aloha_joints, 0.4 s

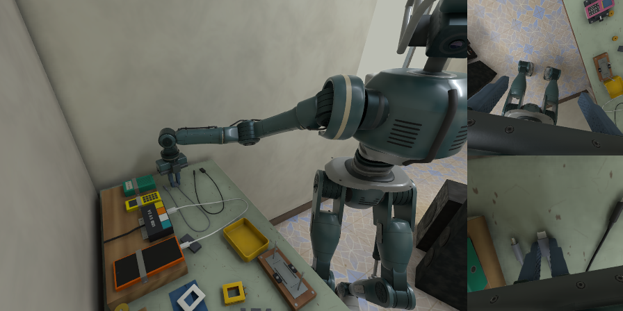R joints -39 49 73 59 50 -93 65, 29 -762 792, -1 -1 -100, -72 69 0, 15. L joints 129 14 -90 91 -52 98 -100, 353 -4 1187, 0 0 -100, 0 -100 0, 110. Torso joints 372. Base. Camera 686 -413 1343, -85 -13 -51, -16 99 0
[2.251, 0.243, -1.566, 1.593, -0.901, 1.713, -1.740, 1.00, -0.683, 0.853, 1.273, 1.022, 0.877, -1.619, 1.136, 0.13, 0.372, 0.000, 0.000, 0.000]

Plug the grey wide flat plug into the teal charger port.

[2.252, 0.243, -1.565, 1.592, -0.901, 1.714, -1.741, 1.00, -0.760, 0.862, 1.330, 1.135, 0.928, -1.709, 1.139, 0.00, 0.372, 0.000, 0.000, 0.000]
